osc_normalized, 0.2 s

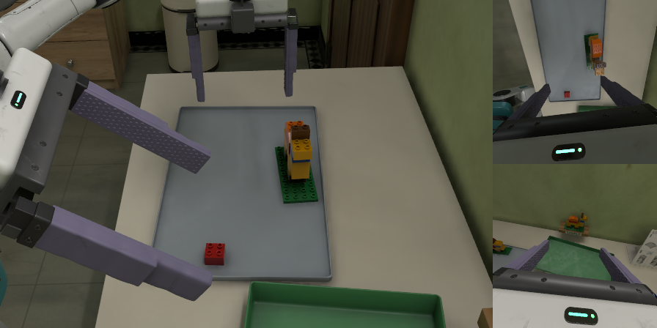R 458 -74 440, 78 14 -61, 18 -98 0, 128. L 436 405 244, 1 0 -100, 98 18 1, 128. Base. Camera 551 -408 774, -11 76 -64, 99 12 -3

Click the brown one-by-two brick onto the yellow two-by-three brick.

[0.000, 0.000, 0.000, 0.000, 0.000, 0.000, -1.00, -0.010, -0.002, 0.005, 0.000, 0.000, 0.000, -1.00, 0.000, 0.000, 0.000]
